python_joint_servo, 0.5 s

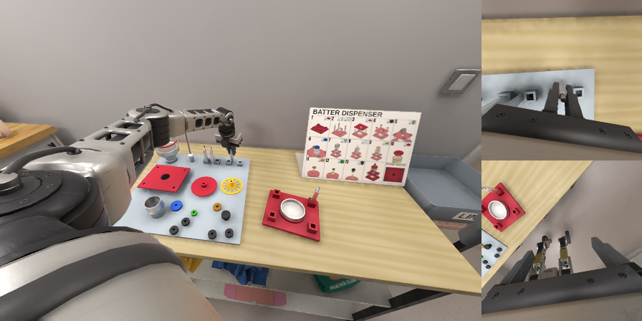R joints 117 48 -93 115 -67 97 -112, 365 -172 330, 0 0 -100, 0 -100 0, 110. L joints 75 52 -89 51 -94 61 17, 572 483 71, 25 7 -97, 28 -96 0, 13. Torso joints 465. Base. Head 39 39. Camera 107 54 530, 60 49 -63, 63 -78 0
right.servo_j([2.034, 0.837, -1.627, 2.009, -1.167, 1.697, -1.952])
right.gripper.move(0.110)
left.servo_j([1.304, 0.907, -1.562, 0.891, -1.646, 1.058, 0.291])
left.gripper.move(0.013)
torso.move(0.465)
base.move(0.000, 0.000, 0.000)
head.move(0.678, 0.682)

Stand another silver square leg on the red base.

left.servo_j([1.339, 0.929, -1.559, 0.928, -1.655, 1.097, 0.305])
left.gripper.move(0.000)
